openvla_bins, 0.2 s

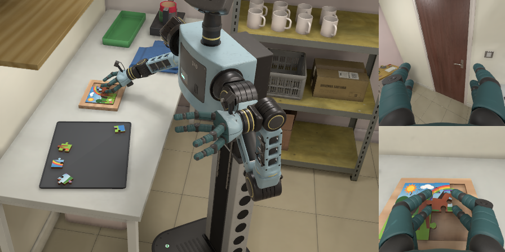R -402 -197 2433, -87 35 34, 7 -60 80, 34, tips 19 -25 131, 19 25 131, -19 27 131, -19 -27 131. L -2 24 1216, -93 24 -27, -35 -48 80, 112, tips 19 66 131, 19 -66 131, -19 -66 131, -19 66 131. Base. Camera 1381, 4 -80 -60

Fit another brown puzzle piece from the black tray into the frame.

128 128 128 128 128 128 103 128 121 128 128 135 128 128 134 130 128 122 130 128 128 128 128 128 128 255 128 128 128 128 128 128 128 128 128 128 128 128 128 128 128
